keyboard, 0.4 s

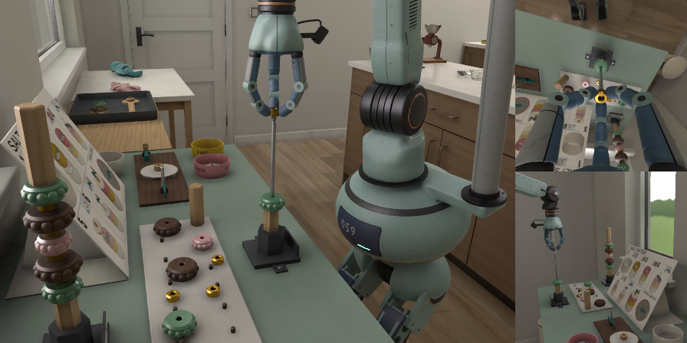R 31 171 725, 0 100 -1, 0 -1 -100, 16, tips 0 -16 146, 14 8 146, -14 8 146. Camera 460, 0 37 93, 100 -1 0

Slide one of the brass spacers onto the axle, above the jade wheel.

> f8 x15
